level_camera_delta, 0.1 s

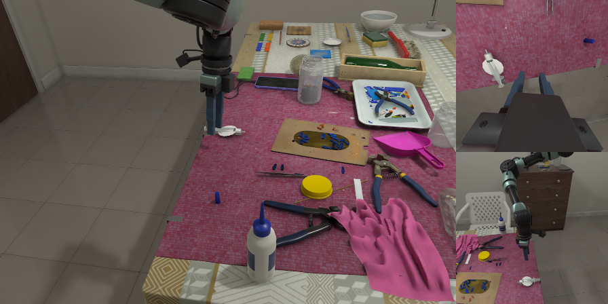R -52 463 728, -8 99 -9, -40 -12 -91, 29. Camera 550, -3 60 80, 100 4 0

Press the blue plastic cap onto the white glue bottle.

R495503474491506485500
